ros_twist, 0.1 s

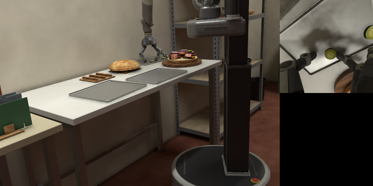R 457 -474 871, -2 -1 -100, -94 -35 2, 61, tips 0 -43 168, 30 124 157, 0 42 171, -30 125 156. Base. Camera 135 1706 1252, 18 -94 -28, -98 -17 -8

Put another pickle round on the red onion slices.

twist: {linear: {x: 0.055, y: 0.021, z: -0.001}, angular: {x: 0.00, y: 0.00, z: 0.00}}
gripper: {position: 0.062}
thumb: {thumb_x: 0.000, thumb_y: 0.000, thumb_z: 0.000}
index: {index_x: 0.000, index_y: 0.000, index_z: 0.000}
middle: {middle_x: 0.000, middle_y: 0.000, middle_z: 0.000}
ring: {ring_x: 0.000, ring_y: 0.000, ring_z: 0.000}
cmd_vel: {linear: {x: 0.000, y: 0.000}, angular: {z: 0.00}}
